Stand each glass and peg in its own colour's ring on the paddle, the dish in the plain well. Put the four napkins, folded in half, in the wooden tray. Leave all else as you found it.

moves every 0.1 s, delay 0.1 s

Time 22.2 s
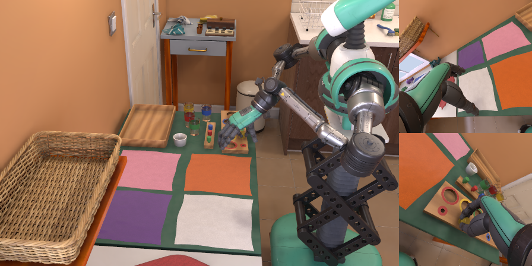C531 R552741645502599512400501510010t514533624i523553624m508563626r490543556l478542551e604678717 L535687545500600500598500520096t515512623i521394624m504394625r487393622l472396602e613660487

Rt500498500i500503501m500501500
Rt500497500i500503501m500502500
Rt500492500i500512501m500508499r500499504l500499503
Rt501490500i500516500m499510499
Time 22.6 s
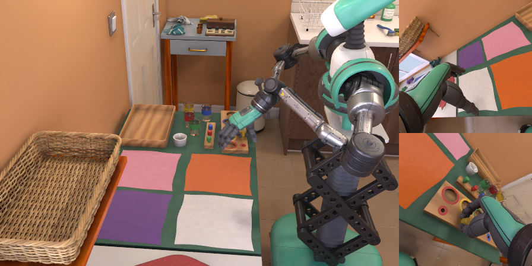C531 R552742645502599512400501510016t514530624i523557625m508565626r490543556l478542551e604678717 L535687545500600499598500520096t515512623i521394624m504394625r487393622l472396602e613660487

Ri500514500r500498507l501498506
Rm499503500
Rr499501503l500500503
Rr500500502l500500502
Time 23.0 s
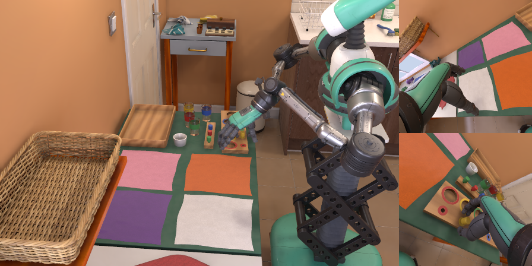C531 R552742645502599512400501510037t515521624i523572625m507574625r490541563l479539557e604678717 L535687545500600499598500520096t515512623i521394624m504394625r487393622l472396602e613660487

Ri500501500r500500502l500500502
Rr500499502
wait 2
R500495500
R500489500
R499481500
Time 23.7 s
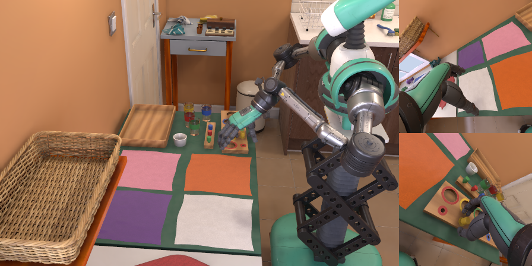C531 R552741645502599512400501510038t515520624i523573625m507573625r490541565l478539559e604678717 L535687545500600499598500520096t515512623i521394624m504394625r487393622l472396602e613660487

R498476499
R490475498499500500500
R481477495497499501500e490490498
R472484493497499501500e487492494
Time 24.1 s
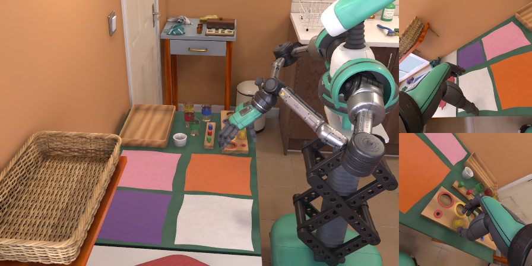C531 R550732645502599511400501510038t515520624i523573625m507573625r490541565l478539559e603675718 L535687545500600499598500520096t515512623i521394624m504394625r487393622l472396602e613660487

R467492492497500500500e486496490
R465496491496500500500
R465497491496500501500
R465497492496500502500
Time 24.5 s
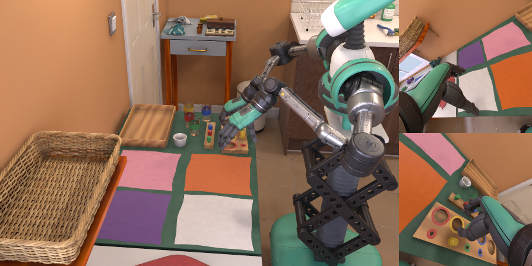C531 R537728641502600506400501509038t515520624i523573625m507573625r490541565l478539559e597673714 L535687545500600499598500520096t515512623i521394624m504394625r487393622l472396602e613660487

R465497492496500502500
R465499491497500501500
R466502491498500501500
R475509494e490501486
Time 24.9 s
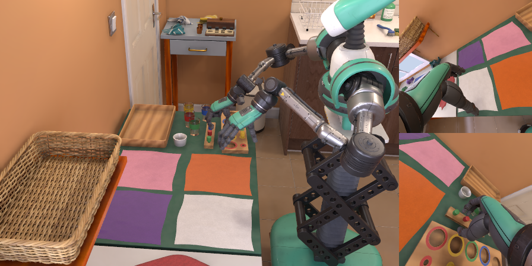C531 R522727638501600501400500509038t515520624i523573625m507573625r490541565l478539559e592674708 L535687545500600499598500520096t515512623i521394624m504394625r487393622l472396602e613660487

R485516497499500501500e495503491
R494517499
R499514500
R501508500
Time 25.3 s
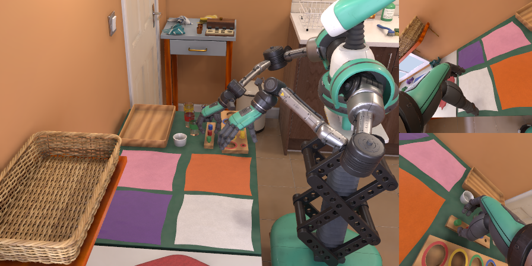C531 R515732636500600500400500509038t515520624i523573625m507573625r490541565l478539559e589675703 L535687545501600499598500520096t515512623i521394624m504394625r487393622l472396602e613661487

hold
hold
hold
R500502500
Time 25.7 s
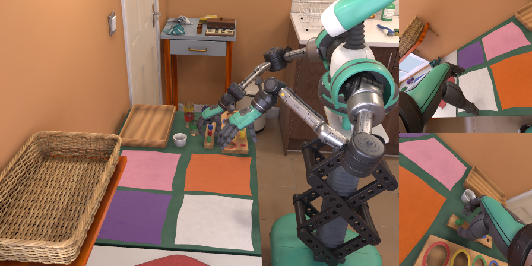C531 R515735635500600500400500509038t515520624i523573625m507573625r490541565l478539559e590676703 L535687545500600500598500520096t515512623i521394624m504394625r487393622l472396602e613661487

R500504500
R500507500
R500509500
R500510500
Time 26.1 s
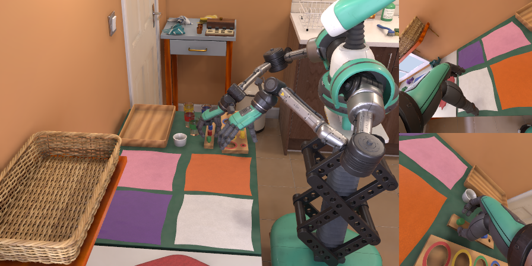C531 R515737636500600500400500509038t515520624i523573625m507573625r490541565l478539559e590677703 L535687545500600499598500520096t515512623i521394624m504394625r487393622l472396602e613661487

R500510501
R501508501
R501506500
hold
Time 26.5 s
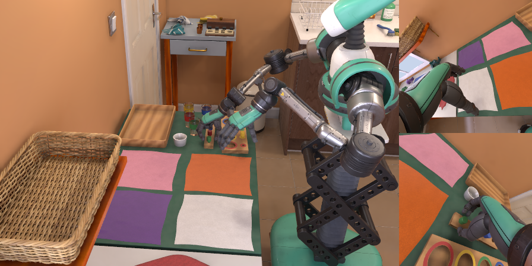C531 R515740636500600500400500509038t515520624i523573625m507573625r490541565l478539559e590678702 L535687545500600499598500520096t515512623i521394624m504394625r487393622l472396602e613661487

R500501500
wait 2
Rt500504500i500497500m500496500
hold
Rt500504500i500497500m500496500
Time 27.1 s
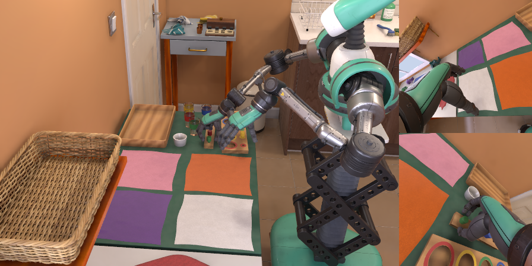C531 R515741636500600500400500509036t515521624i523573625m507573625r490541565l478539559e590679702 L535687545500600499598500520096t515512623i521394624m504394625r487393622l472396602e613661487

Rt500503500i500497500m500496500
Rt500503500m500496500
Rt500503500i500497500m500496500
Rt500503500i500497500m500496500
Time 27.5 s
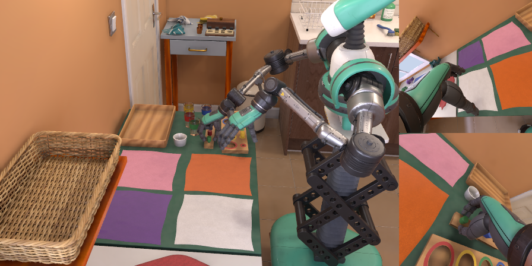C531 R515741636500600500400500509027t515526624i523568625m507567625r490541565l478539559e590679702 L535687545500600500598500520096t515512623i521394624m504394625r487393622l472396602e613661487

Rt500503500m500496500
Rt500503500i500497500m500496500
Rt500503500i500497500m500496500
Rt500503500m500495500
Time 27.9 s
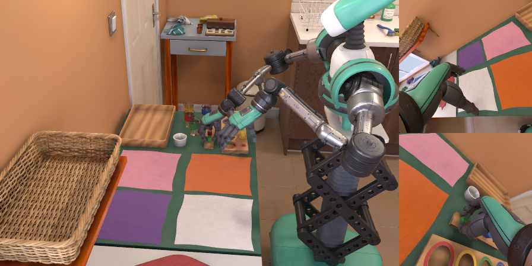C531 R515741636500600500400500509020t515529624i523565625m507562625r490541565l478539559e590679702 L535687545500600500598500520096t515512623i521394624m504394625r487393622l472396602e613661487

Rt499503500i500497500m500495500
Rt499499500i500497501m500501500
Ri500497501
Ri500496500
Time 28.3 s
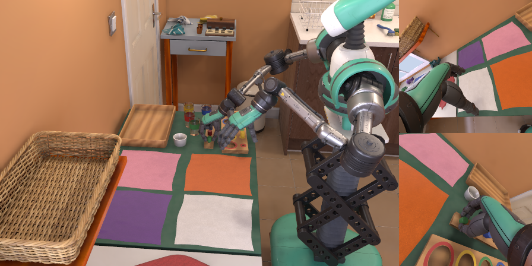C531 R515741636500600500400500509016t515530625i523562625m507560626r490541566l478539559e590679702 L535687545500600499598500520096t515512623i521394624m504394625r487393622l472396602e613661487

Ri500494500
Ri500494500
Rt501505499i500498499m500498499
Rt501506499m500497499r500500498l501500498
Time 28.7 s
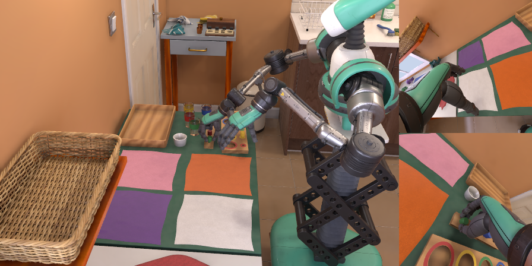C531 R515741636500600500400500509016t515529624i524557626m507561625r490541565l478539559e590679702 L535687545500600500598500520096t515512623i521394624m504394625r487393622l472396602e613661487

Rr500500497
Rt500505499i500499499m499496499l501500497
Rt500506498i499498499r500500497
Rm499495498r500500497l500500498
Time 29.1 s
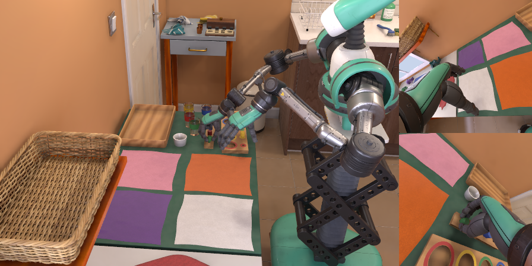C531 R515741636500600500400500509013t515531624i524557625m507561625r490541563l479539557e590679702 L535687545500600499598500520096t515512623i521394624m504394625r487393622l472396602e613661487

Rt500506499i499498500l500500498
Rt499506499m500494498r500500497l500500498
R500498500l500501498
R500497500i500498499r500501497l500501498
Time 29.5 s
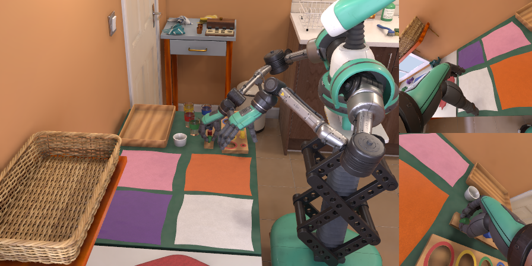C531 R515741636500600500400500509012t515532624i523556625m506561625r490540560l479540554e590679702 L535687545500600500598500520096t515512623i521394624m504394625r487393622l472396602e613661487

R500494500
R500492500
R500490500i500499500r500501499l500501499
R500490500500500499500
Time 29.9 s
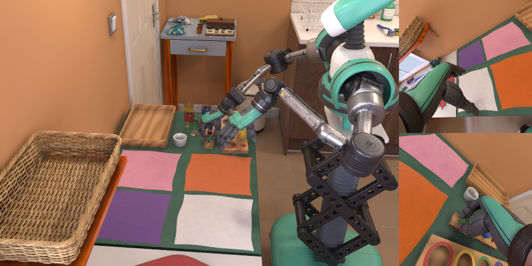C531 R515739636500600500400500509012t515531624i523555624m506560626r490541557l478541553e590678702 L535687545500600499598500520096t515512623i521394624m504394625r487393622l472396602e613661487

R500491500
R500493500
R500495500
hold
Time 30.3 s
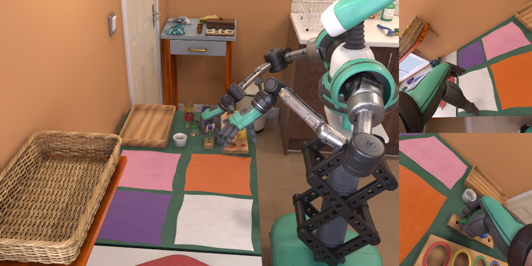C531 R515736636500600500400500509012t515531624i523555625m506561626r490542557l478541552e590677703 L535687545500600500598500520096t515512623i521394624m504394625r487393622l472396602e613661487

hold
hold
R502496500
R505492501t499507498i500501500m500494497r499501499e500494504
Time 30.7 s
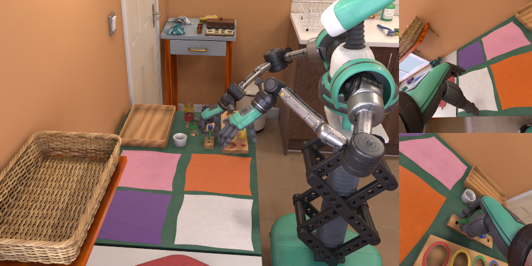C531 R515735636501600500400501509012t515531624i523555625m506561626r490542557l478541552e590677703 L535687545500600500598500520096t515512623i521394624m504394625r487393622l472396602e613661487

R507487503501500500500
R510485506502500499500
R517487510
R523491515502500499500
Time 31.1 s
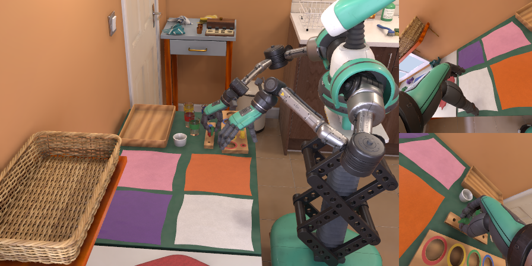C531 R518730637501600502400501509012t515532624i523556625m506561625r489543556l478542552e590674705 L535687545500600500598500520096t515512623i521394624m504394625r487393622l472396602e613660487

R526497519503500498500t499507498i500498500
R526500519t499509498m500493497l500500499
R527502519502500498500t499510497i500498499m500492496
R527502519503500499500
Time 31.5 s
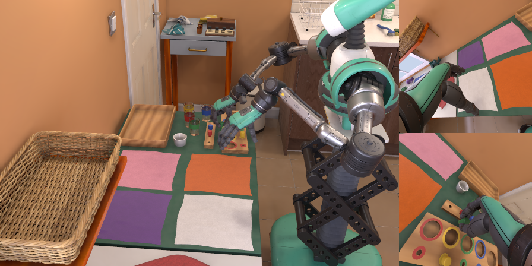C531 R529728645502600504400502509011t514532624i524556625m506561625r489543556l478542551e596673713 L535687545501600500598500520096t515512623i521394624m504394625r487393622l472396602e613660487

R527502520503500498500t499509498e517493518
R526502520503500498500t499510497e517492518
R526501519
R526502519502500499500t500508497i500500501m499493497
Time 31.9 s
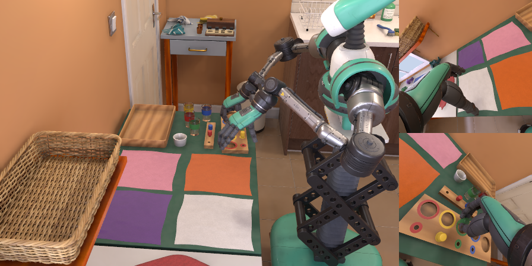C531 R540729653504600508400503509011t514532624i524555624m507561625r489543556l478542551e604671721 L535687545501600500598500520096t515512623i521394624m504394625r487393622l472396602e613660487

R526503519502500499500t500507498
R524506518t499506498
R517512513501500499500
R510516507
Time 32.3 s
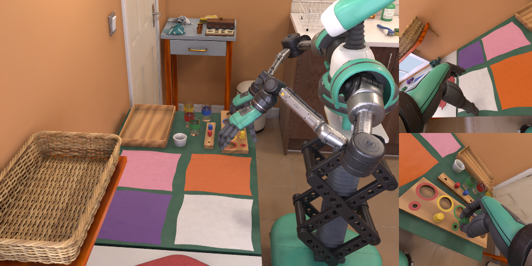C531 R551731661505599510401504509012t514532624i524556625m506561625r489543556l478542551e613669728 L535687545500600500598500520096t515512623i521394624m504394625r487393622l472396602e613661487

R504515503i499499499m500494498
R501511501t500504499i500500499m500496499r500500501l501500501
R500506500r500499502l501499502
Rt500506499m500495498
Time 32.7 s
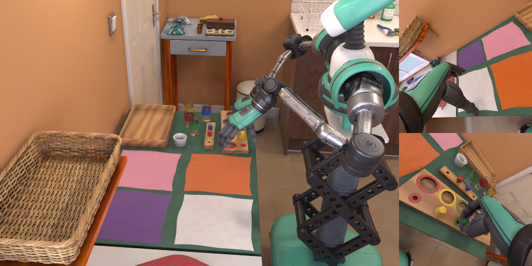C531 R552737662505599511401504509012t514531624i523555625m506561626r490543556l478541551e616670729 L535687545501600499598500520096t515512623i521394624m504394625r487393622l472396602e613661487

Ri499499500
Rt500504499i499500500m500496498
Ri500501500m500495498
Rt500505499i501500500
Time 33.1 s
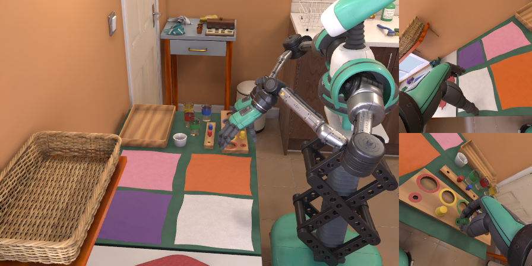C531 R552737662505599511401504509012t514531624i523556625m506561625r490542558l478541553e616670729 L535687545500600499598500520096t515512623i521394624m504394625r487393622l472396602e613661487

Rt500507498i500499499m500494497
R499500500t500505499i500499500m500495498l500501500
R499501500t500504499m500496498
R499502500t500505498m499495498l501500500
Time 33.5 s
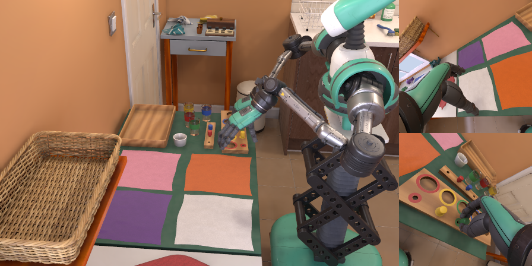C531 R552737662505599511401504509012t514531624i523556624m507561625r490542558l478541553e616670729 L535687545500600499598500520096t515512623i521394624m504394625r487393622l472396602e613661487

R500503500t501507498l501500500
R500503500i500499500m499494498r500501499
R500503500l500500499
R500503500
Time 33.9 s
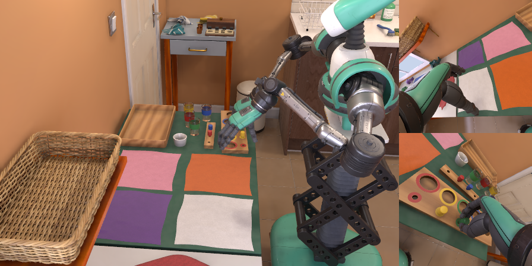C531 R552738662505599511401504509012t515532624i524556625m506561625r490542558l478541553e616671728 L535687545500600499598500520096t515512623i521394624m504394625r487393622l472396602e613661487

R500504500
R501504500
R501504500
R500503500
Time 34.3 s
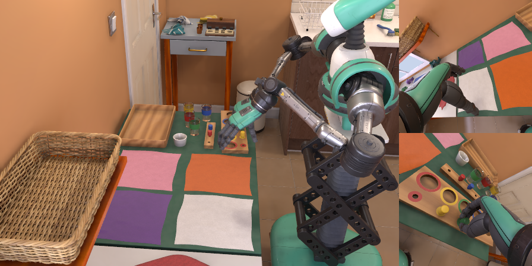C531 R552740662505599511401504509011t515532624i524555625m506561625r490543557l478541552e616671728 L535687545500600500598500520096t515512623i521394624m504394625r487393622l472396602e613661487

R500503500
R500503500
hold
hold
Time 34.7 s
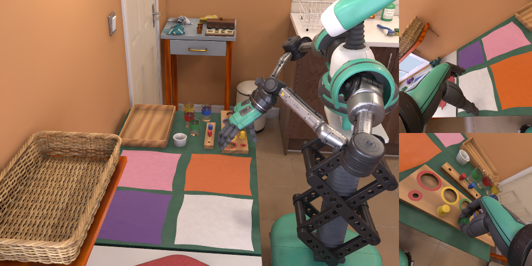C531 R552741662505599511401504509011t515532624i524555625m506561625r490543557l478541552e616672728 L535687545500600499598500520096t515512623i521394624m504394625r487393622l472396602e613661487

hold
Rt500503500m500497499
Rt500499500m500499500
Ri500501500m500501500
Rt500499500i500502500m500502500
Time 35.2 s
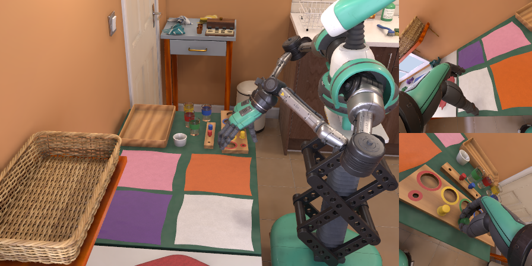C531 R552741662505599511401504509012t515531624i524555625m506561626r490543557l478541552e616672728 L535687545500600499598500520096t515512623i521394624m504394625r487393622l472396602e613661487

Rt500498500i500503500m500503500
Rt500497500i500504500m500503500
Rt500492500i500513501m500508500r500500502l500499502
Ri500513501r500500504l501497503
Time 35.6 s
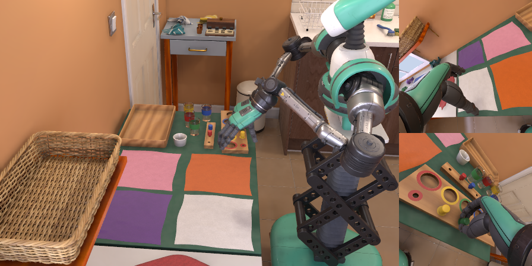C531 R552741662505599511401504509017t515528624i524558625m506564626r490543557l478541552e616672728 L535687545500600499598500520096t515512623i521394624m504394625r487393622l472396602e613661487

Rt500496500m500506500r500498506l501499505
Rr500499504
Rl500500502
Rr500500502l500500502
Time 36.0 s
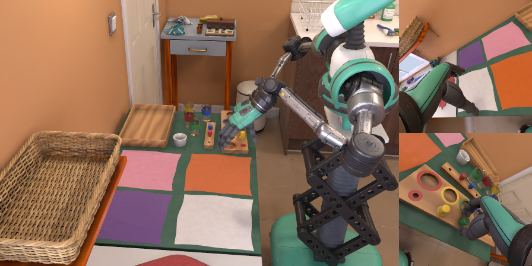C531 R552741662505599511401504509034t515522624i524571626m506571626r490541563l479539556e616672728 L535687545500600499598500520096t515512623i521394624m504394625r487393622l472396602e613661487

hold
Rr500500502
Rr500499501l501500502
Rr500499501
Rr500499501
R500497500t500494501i500506500m500505500
R501493500t500489501i500511500m500511500
